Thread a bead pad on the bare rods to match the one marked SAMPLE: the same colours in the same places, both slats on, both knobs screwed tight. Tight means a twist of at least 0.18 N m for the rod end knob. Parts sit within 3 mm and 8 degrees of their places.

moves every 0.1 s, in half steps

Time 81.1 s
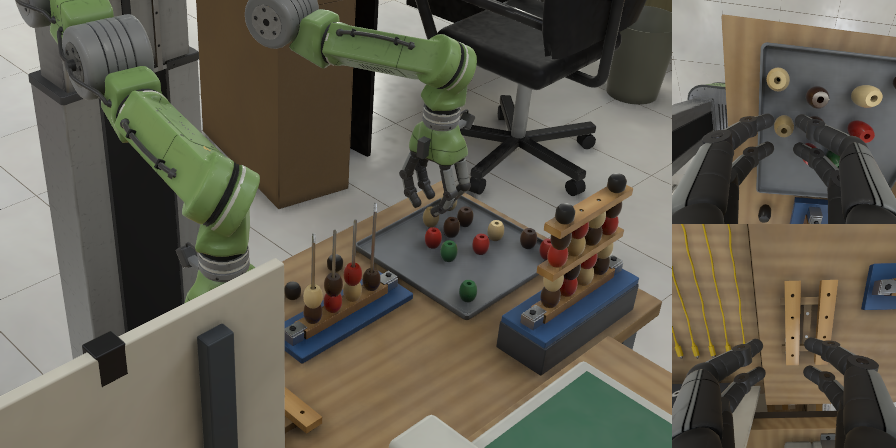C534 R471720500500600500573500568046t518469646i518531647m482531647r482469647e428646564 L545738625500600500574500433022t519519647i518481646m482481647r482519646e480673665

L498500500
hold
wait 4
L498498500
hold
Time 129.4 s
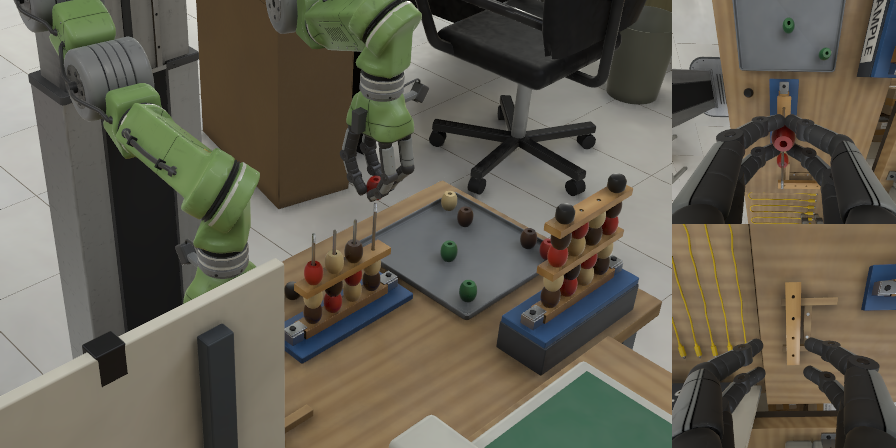C534 R471719501500600500573500568045t518470647i518531646m482531646r482469646e428654565 L518698572500600500568500427000t519508646i518493646m482490646r482510646e489656640

hold
L501502504
L501506504
L501510504
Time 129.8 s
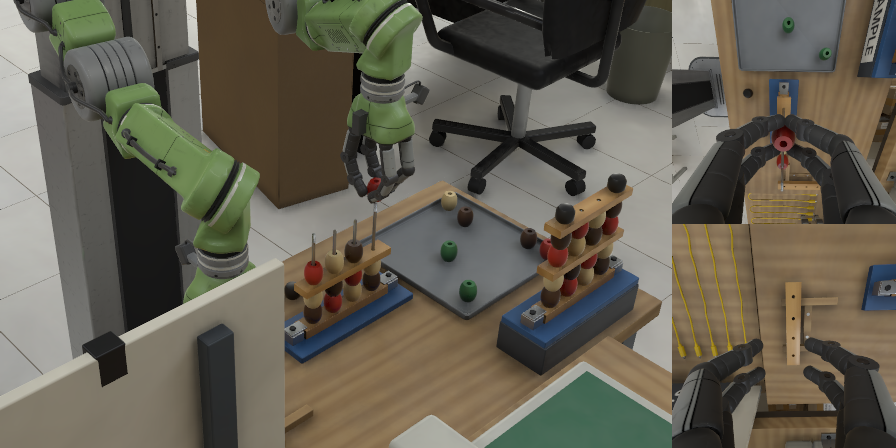C534 R470719500500600500573500568045t518470647i518531646m482531646r482469646e428654565 L518699572500600500568500427000t519508646i518493646m482490646r482510646e489657641

L500514502
L498520502
L498524502
L499540504
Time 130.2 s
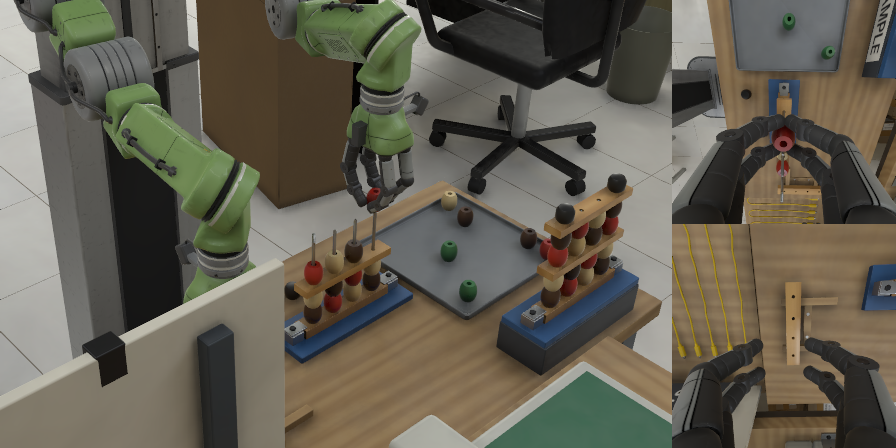C534 R471719500500600500573500568045t518470647i518531646m482531646r482469646e428654565 L518704572500600500568500427000t519508646i518493646m482490646r482510646e488659641

L500554502
L498564502
L498564502
L499552504
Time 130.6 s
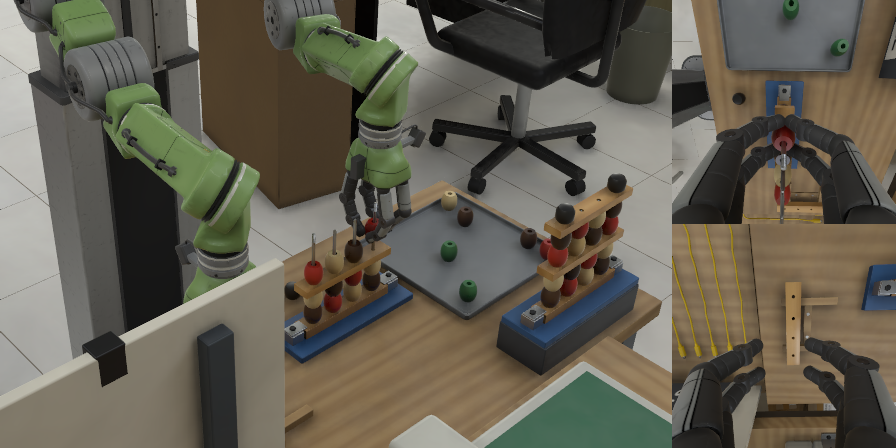C534 R471719500500600500573500568045t518470647i518531646m482531646r482469646e428654565 L518718572500600500568500427000t519508646i518493646m482490646r482510646e488664642

L500532502
L500514502
L498504502
hold
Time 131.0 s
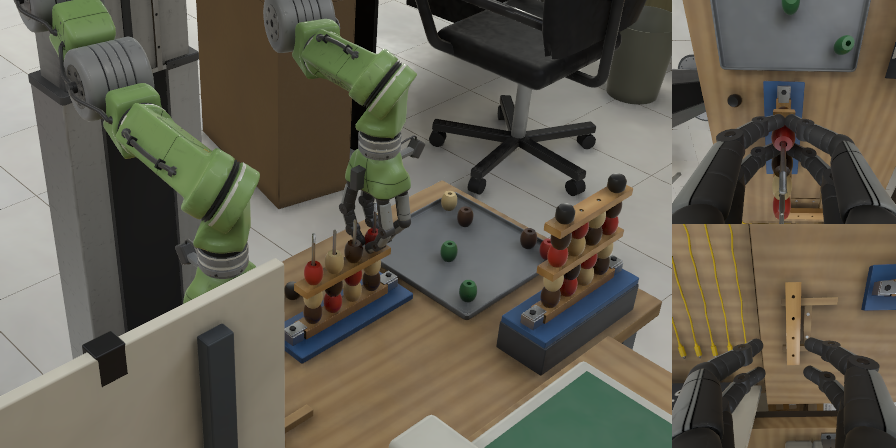C534 R470719500500600500573500568045t518470647i518531646m482531646r482469646e428654565 L518721572500600500568500427000t519508646i518493646m482490646r482510646e488666643

hold
Li500502499r500498499
Lt500499500i500501500m500501500r500499500
Lt500501500i500499500m500499500r500501500
Lt500502500i500498500m500498500r500502500
Lt500503500i500498500m500498500r500502500
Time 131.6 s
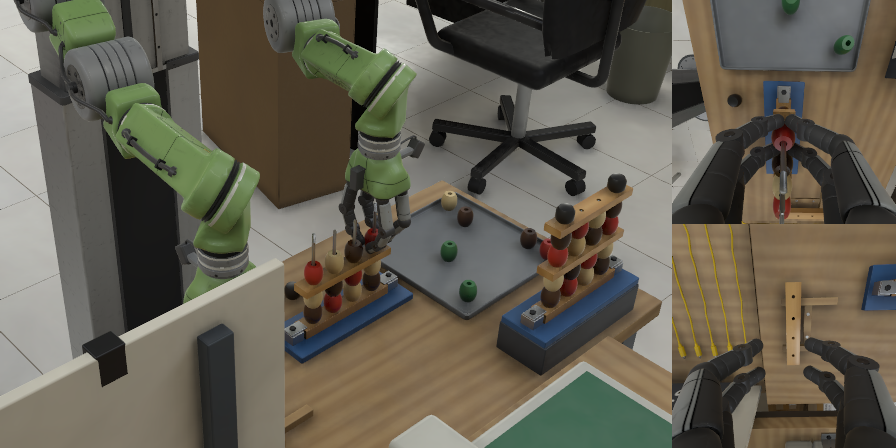C534 R471719500500600500573500568045t518470647i518531646m482531646r482469646e428654565 L518721572500600500568500427000t519509646i518492646m482489646r482512646e488666643

Lt500503500i500497500m500497500r500503500
Lt500506500i500492500m500494500r500506500
Lt500508500i500491500m500493500r500507500
Lr500504500
